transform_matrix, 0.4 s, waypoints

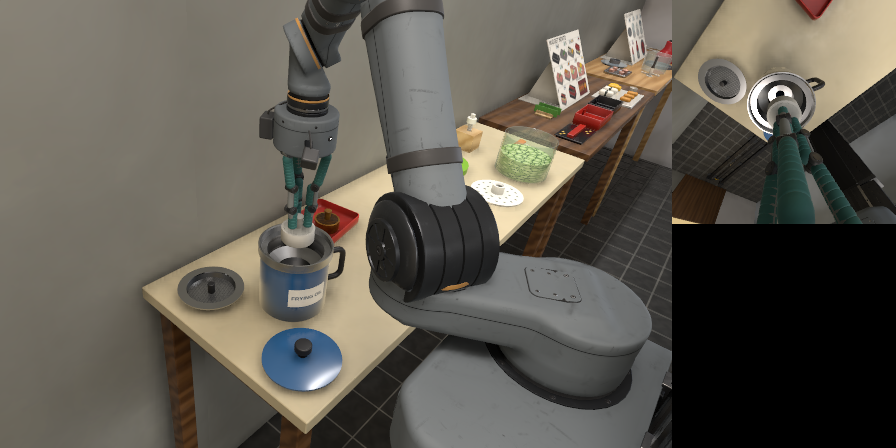R 513 -85 989, 0 0 -100, 0 -100 0, 16. Base. Camera 29 469 1462, 49 -68 -54, -76 -64 11
matrix: 1.000 -0.004 0.002 0.513 -0.004 -1.000 -0.003 -0.085 0.002 0.003 -1.000 0.989; gripper: 0.016
base: 0.000 0.000 0.000

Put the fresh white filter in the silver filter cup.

matrix: 1.000 -0.003 0.004 0.514 -0.003 -1.000 -0.008 -0.085 0.004 0.008 -1.000 0.932; gripper: 0.000
